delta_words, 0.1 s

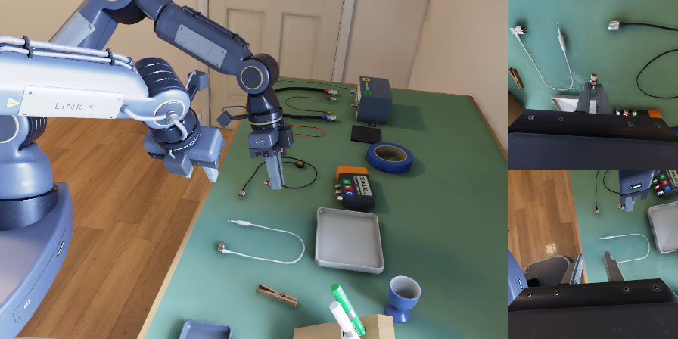R -76 419 613, 17 86 48, 96 -4 -28, 36. L 68 514 726, 22 95 -23, 35 14 93, 8. Camera 586, 2 56 83, 100 -4 0

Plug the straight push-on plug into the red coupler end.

R right 20 down 24 away 44 tipnear 3 tipleft 1 L right 6 up 15 away 27 tipnear 5 cw 8 close 8
